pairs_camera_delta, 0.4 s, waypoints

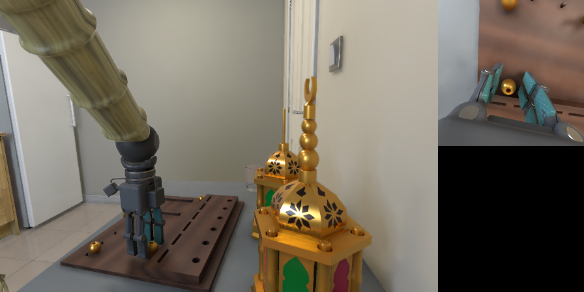R -167 219 527, 2 99 16, 37 -15 92, 44. Base. Camera 334, -3 -99 -16

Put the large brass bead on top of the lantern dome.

position x=-1 y=+6 z=+1 rotation rx=+0.2 ry=+0.1 rz=-0.4 | base forward=+0 left=+0 turn_left=+0.0
